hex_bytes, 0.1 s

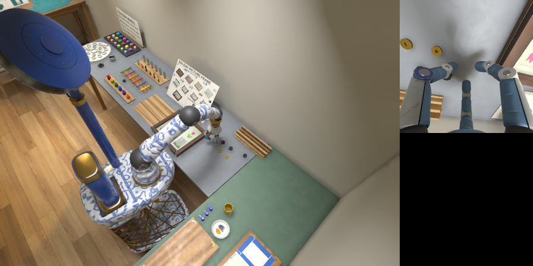R 93 1301 906, -1 100 0, -44 -1 90, 37, tips 0 -26 147, 23 13 147, -23 13 146. Base. Camera 2186, 0 81 59, 100 0 0

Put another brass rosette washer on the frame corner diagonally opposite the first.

7987328558008029F9BDB800800800800800800800800800800800800
